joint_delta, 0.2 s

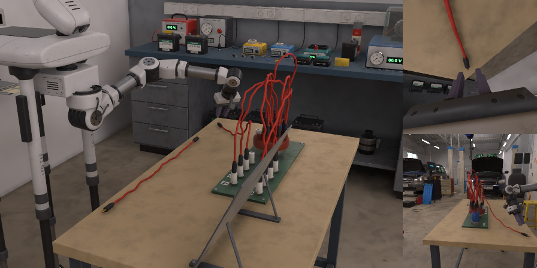R joints -80 110 106 69 90 99 60, 585 531 893, -37 32 -87, -68 -73 2, 27. Torso joints 519. Base. Camera 1331 -1377 1566, -38 86 -35, 91 41 0

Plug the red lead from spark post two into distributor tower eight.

R502499507500512494504500 B500500500
